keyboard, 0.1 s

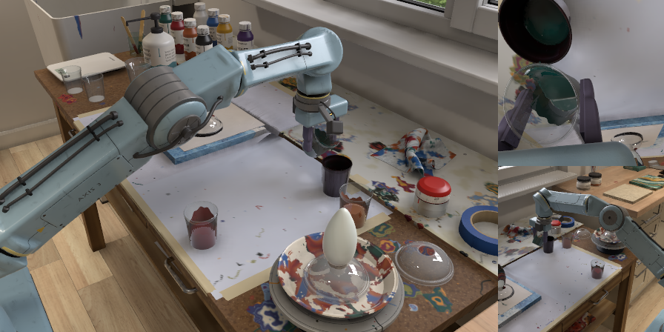R 115 507 877, 0 100 1, -84 1 -55, 54. Base. Camera 604, -1 54 84, 100 2 0

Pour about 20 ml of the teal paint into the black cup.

> a1 f1 w1 k3 l2 x4
